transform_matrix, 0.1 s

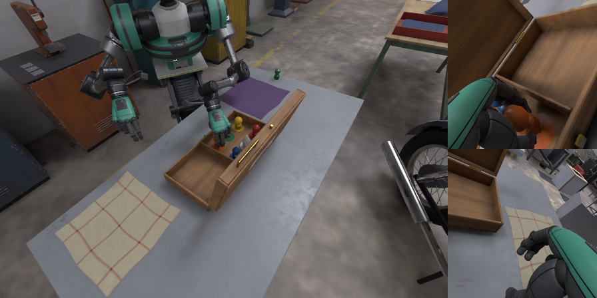R 503 -265 148, 9 1 -100, 100 0 9, 50, tips 15 14 124, 24 80 125, 6 80 125, -10 40 66, -22 39 60. L 577 26 46, 9 0 -100, -100 -3 -9, 24, tips 15 -23 124, 23 -62 125, 6 -60 125, -10 -43 56, -22 -42 51. Base. Camera 1156 -122 681, -63 19 -75, 34 94 -5
right matrix: -0.001 0.996 0.089 0.503 1.000 0.000 0.007 -0.265 0.007 0.089 -0.996 0.148; gripper: 0.050; thumb: 0.015 0.014 0.124; index: 0.024 0.080 0.125; middle: 0.006 0.080 0.125; ring: -0.010 0.040 0.066; little: -0.022 0.039 0.060
left matrix: 0.025 -0.995 0.092 0.577 -1.000 -0.025 0.001 0.026 0.001 -0.092 -0.996 0.046; gripper: 0.024; thumb: 0.015 -0.023 0.124; index: 0.023 -0.062 0.125; middle: 0.006 -0.060 0.125; ring: -0.010 -0.043 0.056; little: -0.022 -0.042 0.051
base: 0.000 0.000 0.000

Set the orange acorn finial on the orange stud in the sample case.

right matrix: -0.001 0.996 0.090 0.503 1.000 0.000 0.007 -0.265 0.007 0.090 -0.996 0.148; gripper: 0.051; little: -0.021 0.039 0.060
left matrix: 0.026 -0.995 0.092 0.574 -1.000 -0.026 0.001 0.026 0.001 -0.092 -0.996 0.043; gripper: 0.009; thumb: 0.015 -0.041 0.120; index: 0.022 -0.054 0.123; middle: 0.006 -0.052 0.121; ring: -0.010 -0.044 0.055
